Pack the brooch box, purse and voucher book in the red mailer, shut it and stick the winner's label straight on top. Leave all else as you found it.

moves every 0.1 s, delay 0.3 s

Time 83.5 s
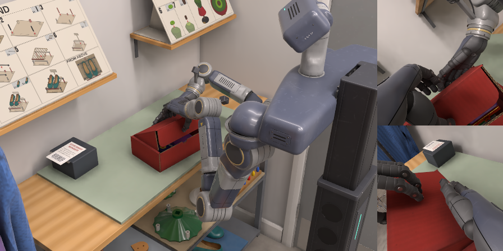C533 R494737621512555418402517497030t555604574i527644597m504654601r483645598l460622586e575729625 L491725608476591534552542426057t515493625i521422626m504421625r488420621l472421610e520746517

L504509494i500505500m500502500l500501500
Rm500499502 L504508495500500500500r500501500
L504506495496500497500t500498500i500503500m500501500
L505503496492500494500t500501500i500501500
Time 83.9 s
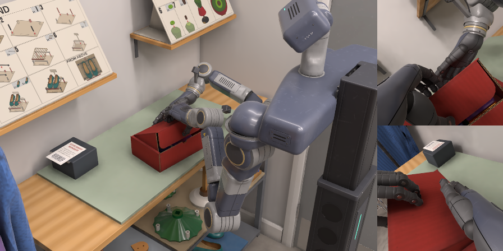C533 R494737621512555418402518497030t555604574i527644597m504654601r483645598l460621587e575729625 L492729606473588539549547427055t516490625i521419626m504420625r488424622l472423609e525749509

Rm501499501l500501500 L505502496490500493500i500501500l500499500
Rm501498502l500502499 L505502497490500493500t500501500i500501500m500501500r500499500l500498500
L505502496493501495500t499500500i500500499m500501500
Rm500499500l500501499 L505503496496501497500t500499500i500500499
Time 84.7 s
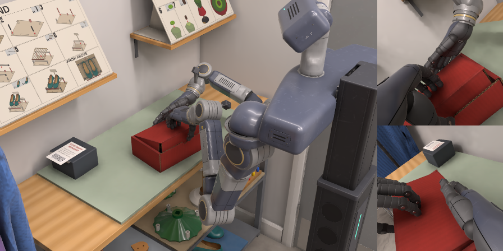C533 R494737621512555418402518497029t555604574i527644597m505653602r483645598l460623586e575729625 L495733603484596524554528421058t515490625i521418625m503416625r488424621l472422609e521746516

L503511496502500502500i500502500
Rm500501500l500502497 L502510497502500501500m500505499
L502509498i500501500m500505499
Rl500501500 L501507498501500500500
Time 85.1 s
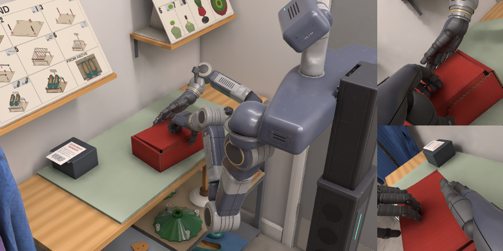C533 R494737621513555418402518497030t555604574i527644597m504653602r483645598l460622586e575729625 L497737602482595526553531421057t516490625i521419626m504418625r488423621l472422609e525749510

L501505498m500504500
Rm501498501
Rl500500499
Rm501499500l500499500
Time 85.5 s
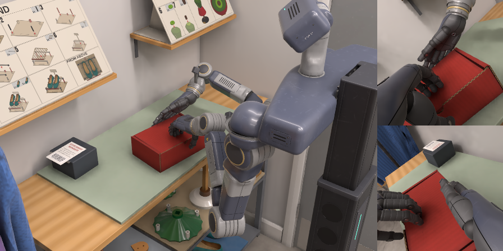C533 R494737621512555418402518497030t555604574i527644597m504654601r483645598l460624584e575729625 L497739601481594528553533422056t516490625i521419626m504420624r488423621l472422609e528749507

L500503499
Rm500501500
R501499499 Lm499504501
R501495501 L500496499
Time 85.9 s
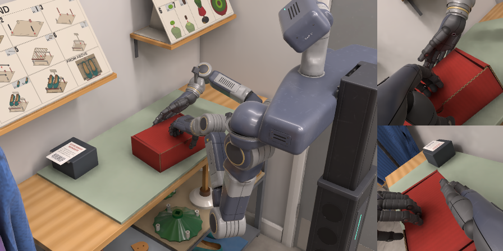C533 R494737621513555418402518497030t555604574i527644597m505653602r483645598l460621587e575729625 L497739601481594528552534422056t516490625i521419626m504420624r488423621l472422609e528749507

R501489504l500502496 L500487499
R502484508l500503496 L497476497501500500500i500498500m500499500r500499500l500498500
R504481510502500501500l500502497 L493471495t499497500i500503500m500502501r500502500l500502500
R507485508505499503500 L482476488503501502500t499488500i500511500m501507501r500505500l500505500
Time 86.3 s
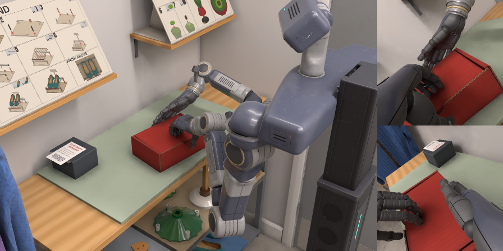C533 R494735622513555418402518497030t555604574i527644597m505654602r483645598l461621588e574728626 L497737601482595527553533422054t516490625i521419626m503423625r488423621l472422609e526749509

R510490507508497505500e507497507 L470483480505502503500t500487500i500512500m500511500l500505500
R514496505510496507500e511501505 L461490474505502503500t500488500i500507500m500506500r500505500l500505500
R516499504512496509500 L457493472506502503500t500495500i500505500m500504500r500505500l500505500
R517501504514496510500 L455495471507502503500t500496500m500501500
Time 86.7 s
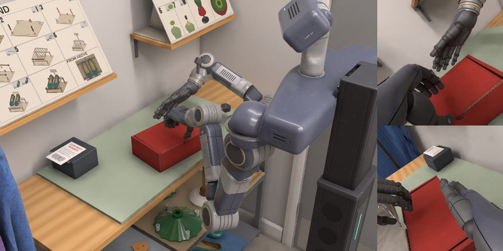C533 R497729627512561422401514496030t555604574i527644597m505654602r483645598l461621588e575725629 L489727597480593532551537422038t515481625i521428626m504429626r488427621l472425609e523748510

R517502505514496509500 L455497471507502504500t500497499i500504499m500502499
R517502504514495509500 L455500472507502504500t500498500i500501500m500500499
R518503504514495509500 L454503472507503504500
R518503504513496509500 L454505472507503504500
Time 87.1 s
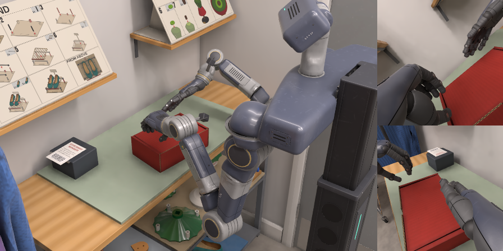C533 R504730630506577437400501492030t555604574i527644597m505654602r483645598l461621588e582729629 L469725585477588541546547425027t515474624i521433625m504433625r488432621l472430609e525749504

R518503504513496509500 L454506473508503504500m500500501
R518503504514495509500 L454506476508503504500
R518503504514495509500 L453506478508503505500
R518503504513496510500 L452506482509503505500
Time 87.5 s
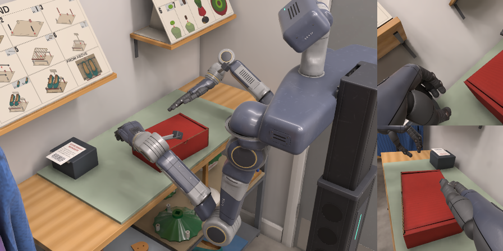C533 R511732633498589454402489484030t555604574i527644597m505654602r483645598l461621588e589734626 L448726574474582552540558429026t515474625i521433626m504432625r488432621l472430609e523749502

R518503505513496510500 L451507486510503505500
R518503505513496509500 L450507488510503506500
R518503505513496508500 L449507488510504506500
R515503504511496507500 L449508488510504505500
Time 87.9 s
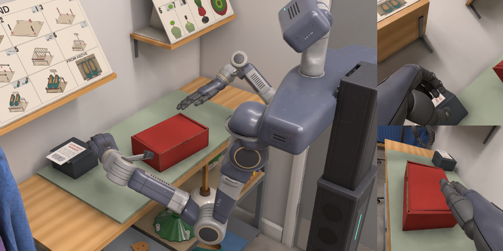C533 R518734635486595474406479474030t555604574i527644597m505654602r483645598l461621588e595738621 L426729566472572564532570436026t515474625i521433626m504433626r488432621l472430609e513746502

R511502502508497505500 L451508489509503505500
R507501501505498503500 L459507490508502505500
L469505493506502504500
Rl499502497 L484503496503501502500
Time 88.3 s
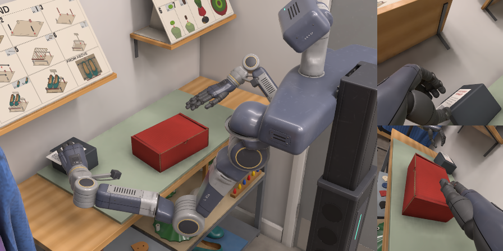C533 R524735638477597489410474465030t555604574i527644597m505654602r483645598l461621588e600742615 L403732562471559575523581446026t515474625i521433626m504433626r488432621l472430609e496737504

L496501498
hold
hold
hold
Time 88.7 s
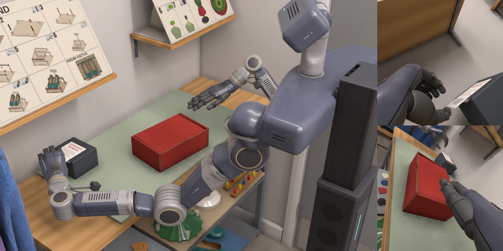C533 R525736638476597491410474464030t555604574i527644597m505654602r483645598l461621588e600742615 L394733560470553579519585450026t515474625i521433626m504433626r488432621l472430609e487730504

hold
L501500501
L502500501
L502499501
hold
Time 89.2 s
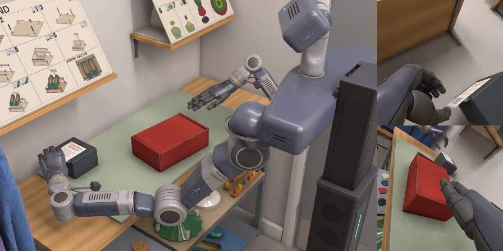C533 R525736638476597490410474464030t555604574i527644597m505654602r483645598l460621588e600742615 L394734560470553579519585450026t515474625i521433626m504433626r488432621l472430609e487730504

hold
L500501503
L498504507
L497506510
L496506512
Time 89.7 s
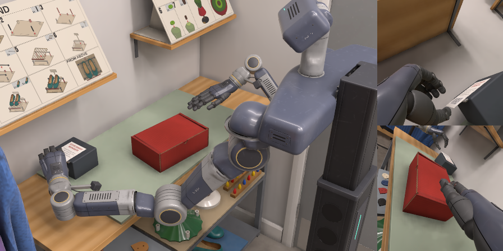C533 R525736638476597490410474464030t555604574i527644597m505654602r483645598l460621588e600742615 L394734560470553579519585450026t515474625i521433626m504433626r488432621l472430609e487730504

L496505512
L497505511
L497504510
L498503510
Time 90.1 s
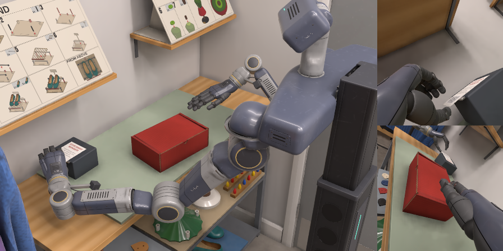C533 R525736638476597490410474464030t555604574i527644597m505654602r483645598l460621588e600742615 L392737565470553579519585450026t515474625i521433626m504433626r488432621l472430609e485727506

L499501507
L499500504
L500500502
hold
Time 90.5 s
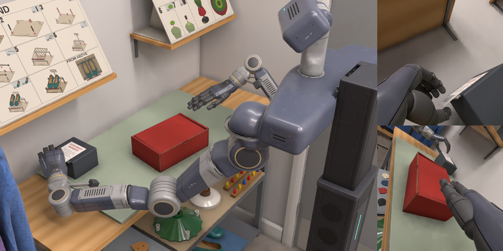C533 R525736638476597490410474464030t555604574i527644597m505654602r483645598l460621588e600742615 L391739570470553579519585450026t515474625i521433626m504433626r488432621l472430609e483725508

hold
Lt500495500i500505500m500505500r500504500l500504500
Lt500494500i500506500m500506500r500505500l500505500
Lt500494500i500506500m500506500l500505500
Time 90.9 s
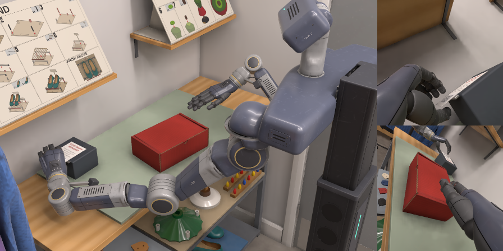C533 R525736638476597490410474464030t555604574i527644597m505654602r483645598l460621588e600742615 L390739571470553579519585450026t515474625i521433626m504433626r488432621l472430609e482724508

Lt500495500i500507500m500506500r500505500l500505500
Lt500495500i500506500m500506500r500505500l500505500
Lt500495500i500507500m500506500r500505500l500505500
Lt500495499i500507499m500506499r500505500l500506500
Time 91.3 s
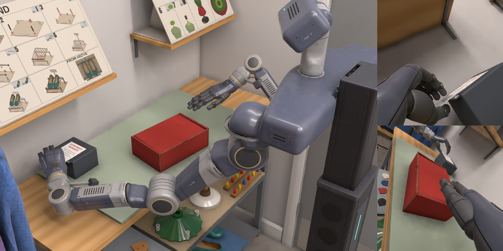C533 R525736638476597490410474464030t555604574i527644597m505654602r483645598l460621588e600742615 L390739571470553579519585450013t515467625i521440626m504440626r488438621l472436609e482724508

Lt500495499m500506499r500505500l500506500
Lt500498499i500502499m500501499r500507500l501508500
Lt500493498i499504499m500501499r500508500l501507500
Lt501491497i499504498
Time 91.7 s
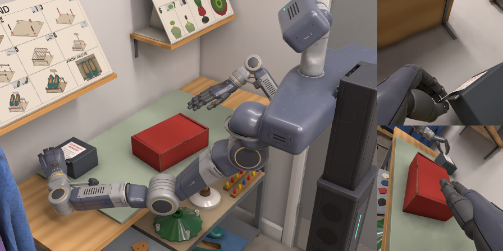C533 R525736638476597490410474464030t555604574i527644597m505654602r483645598l460621588e600742615 L390739571470553579519585450002t515463625i521446626m504446626r488444622l472443609e482724508

Lt501492498m501502499
Rl500502497 Lm501503499
Li500504499
Lt500494498
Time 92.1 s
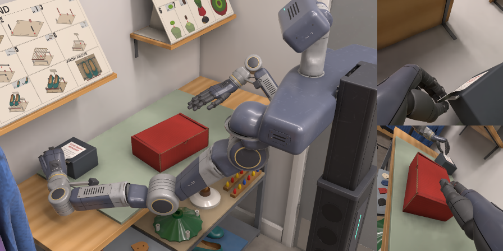C533 R525736638476597490410474464030t555604574i527644597m505654602r483645598l460621587e600742615 L390739571470553579519585450001t515462624i521447625m504445626r488452622l473450609e482724508

L501498500
L500496498
L498494496
L497489493
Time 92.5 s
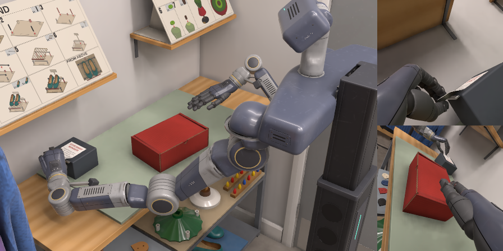C533 R525736638476597490410474464030t555604574i527644597m505654602r483645598l461621588e600742615 L390739571470553579519585450001t515462624i521447626m504445626r488452622l473450609e482724508

L496484493
L496475493t501496499
L498467494
L501463496501500501500
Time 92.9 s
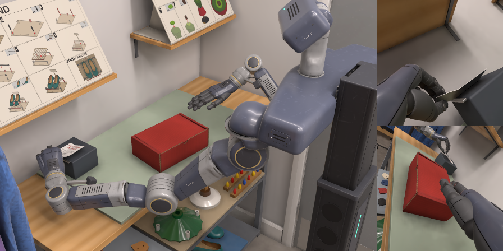C533 R525736638476597490410474464030t555604574i527644597m505654602r483645598l461621588e600742615 L388735568470553579519585450000t515460624i521448625m504447625r488452622l473450609e481723507

L506465499501500502500t501496499i500504499m500502499r500501500l500501500e501502496
L519475506500502505500e510512498
L533485512500504507500
L543493517501505509500
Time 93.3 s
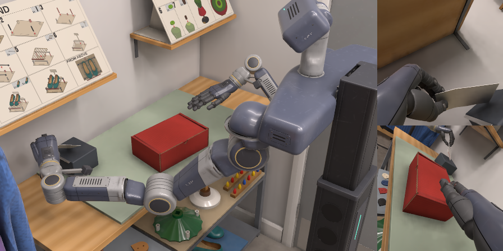C533 R525736638476597490410474464030t555604574i527644597m505654602r483645598l461621588e600742615 L388720567469552579518585451000t515460624i521448626m504447625r488452622l473450609e481723506

L549496520501505510500
L551498521501505511500
L551498522501505511500
L550498521500506511500
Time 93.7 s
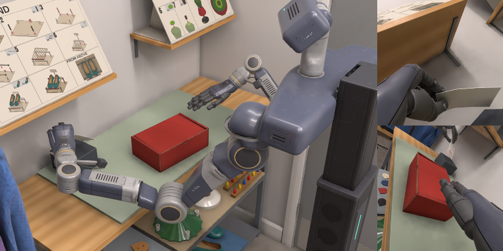C533 R525736638476597490410474464030t555604574i527644597m505654602r483645598l461621587e600742615 L406716574468548581504587450000t515460624i521448626m504447625r488453622l473451609e492734508

L549498521500506511500
L549498521501506511500
L550498521501505510500
L550498521501505510500
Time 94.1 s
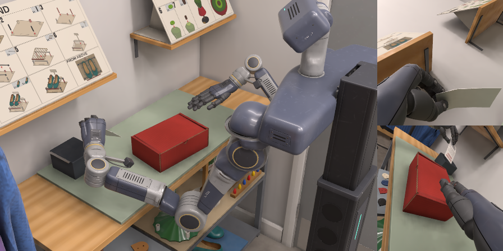C533 R525736638476597490410474464030t555604574i527644597m505654602r483645598l461621587e600742615 L428715583466542584485586451000t515460624i521448626m504447625r488453622l473451609e506742509

L550498520501506511500
L549498520500506511500
L549498521500505510500
L550498521501505510500
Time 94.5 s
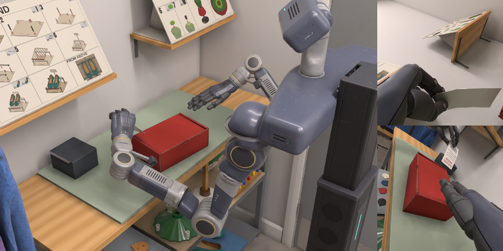C533 R525736638476597490410474464030t555604574i527644597m505654602r483645598l461622587e600742615 L453714594467535588465582454000t515460624i521448626m504447625r488453622l473451609e518747507

L548499520501505511500
L543502517500505510500
L535507513499504508500
Rl499502497 L521515507499503506500t502495498i499504498
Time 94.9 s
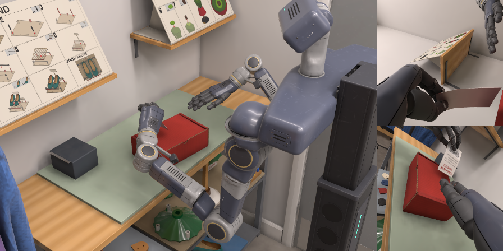C533 R525736638476597490410474464030t555604574i527644597m505654602r483645598l461622587e600742615 L471713602468530590451576457000t515460624i521448626m504447625r488453622l473451609e527750505

L508521502499502504500
L500522498499501502500
L496521495498500502500
L495519493
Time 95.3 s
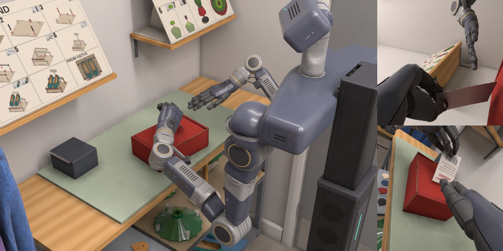C533 R525736638476597490410474464030t555604574i527644597m505654602r483645598l460622587e600742615 L482719606469528591442570458000t515460624i521448625m504447625r488453622l473451609e531750502

L494517493499500501500
L495513494499500501500
L496509496499500501500
L498505497
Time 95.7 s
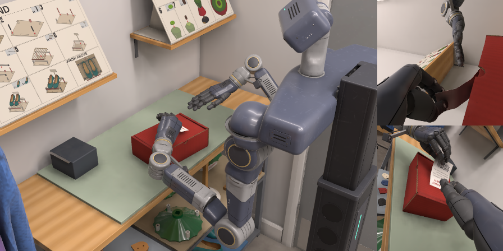C533 R525736638476597490410474464030t555604574i527644597m505654602r483645598l460621587e600742615 L479729604468530590440567457000t515460623i521448625m504447625r488453622l473451609e533751501

hold
hold
hold
hold
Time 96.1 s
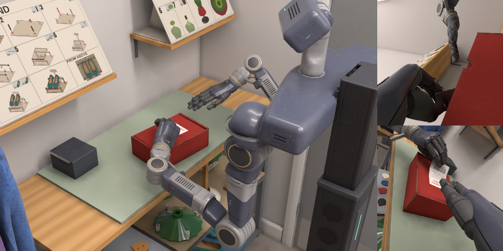C533 R525736638476597490410474464030t555604574i527644597m505654602r483645598l460621587e600742615 L478731603468530590440567456000t516460623i521448625m504447625r488453622l473451609e533751501

hold
L500498499
hold
hold
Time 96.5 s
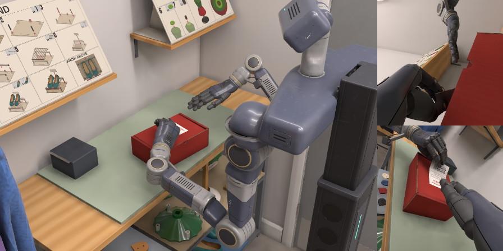C533 R525736638476597490410474464030t555604574i527644597m505654602r483645598l460621587e600742615 L478731603468530590440567456000t516460623i521448625m504447625r488453622l473451609e533751501

hold
R495504494
R490508488
R486512483
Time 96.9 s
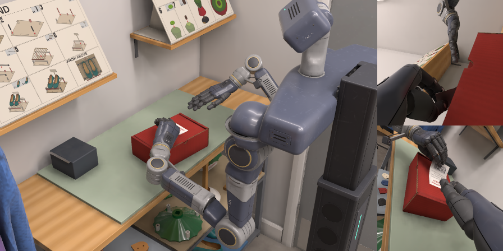C533 R525736638476597490410474464030t555604574i527644597m505654602r483645598l460622587e600742615 L478730603468530590440567456000t516460623i521448625m504447625r488453622l473451609e533751501

R483514482500501500500 Lt501496499
R484515482
R487514484
R492513489
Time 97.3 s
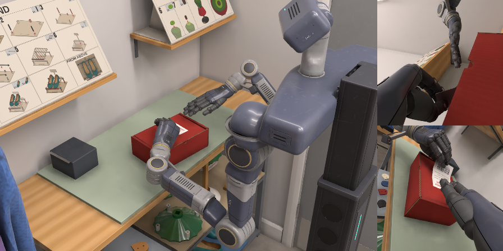C533 R519741632476597490410474465030t555604574i527644597m505654602r483645598l460622587e599744610 L478730603468530590440567456000t516460623i521448625m504447625r488453622l473451609e533751501

R496513494
R498512497
R498511497
R497508496m500501499
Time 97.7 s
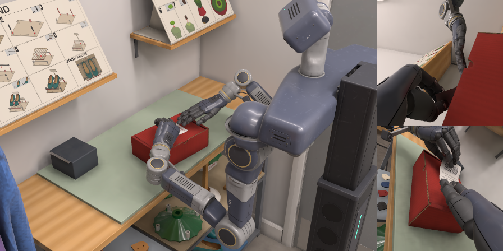C533 R514747627476597490410474465030t555604574i527644597m505654602r483645598l460622587e599746606 L478730603468530590440567456000t516460624i521448625m504448625r488453622l473451609e533751501

R495507495
R493506492r500499501 L500500499
R492504490i499499502
R491504489i499498502m500497503
